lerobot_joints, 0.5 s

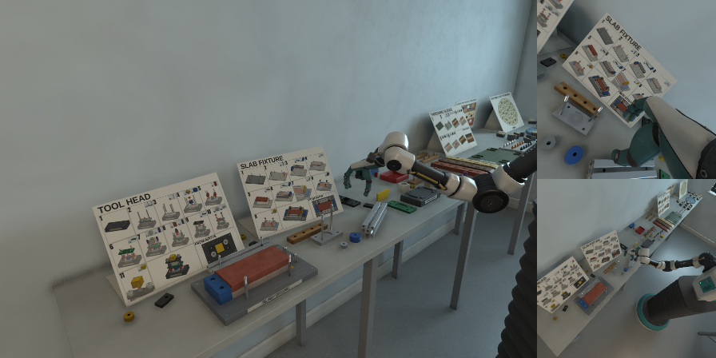R joints 24 18 93 -10 -83 38, 535 -424 185, 9 -7 -99, 74 -67 12, 62, tips 15 8 125, 24 85 125, 7 85 125, -10 41 66, -22 39 60. Torso joints 462. Base. Camera 688 763 664, 13 -93 -35, -99 -13 -4
{"j1.pos": 24.0, "j2.pos": 18.4, "j3.pos": 92.9, "j4.pos": -9.6, "j5.pos": -82.9, "j6.pos": 38.0, "grip.pos": 64, "thumb_x.pos": 15.0, "thumb_y.pos": 8.5, "thumb_z.pos": 124.6, "index_x.pos": 23.9, "index_y.pos": 85.0, "index_z.pos": 125.3, "middle_x.pos": 6.5, "middle_y.pos": 85.2, "middle_z.pos": 125.3, "ring_x.pos": -9.8, "ring_y.pos": 40.6, "ring_z.pos": 65.7, "little_x.pos": -21.6, "little_y.pos": 39.0, "little_z.pos": 60.0, "t1.pos": 461.8, "forward.pos": 0.0, "left.pos": 0.0, "turn_left.pos": 0.0}

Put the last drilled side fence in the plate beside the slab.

{"j1.pos": 23.9, "j2.pos": 18.7, "j3.pos": 93.0, "j4.pos": -9.4, "j5.pos": -82.9, "j6.pos": 38.1, "grip.pos": 64, "thumb_x.pos": 15.1, "thumb_y.pos": 8.2, "thumb_z.pos": 124.6, "index_x.pos": 23.9, "index_y.pos": 85.1, "index_z.pos": 125.3, "middle_x.pos": 6.5, "middle_y.pos": 84.9, "middle_z.pos": 125.3, "ring_x.pos": -9.8, "ring_y.pos": 40.6, "ring_z.pos": 65.7, "little_x.pos": -21.3, "little_y.pos": 39.8, "little_z.pos": 59.6, "t1.pos": 461.8, "forward.pos": -5.9, "left.pos": -1.8, "turn_left.pos": -0.5}
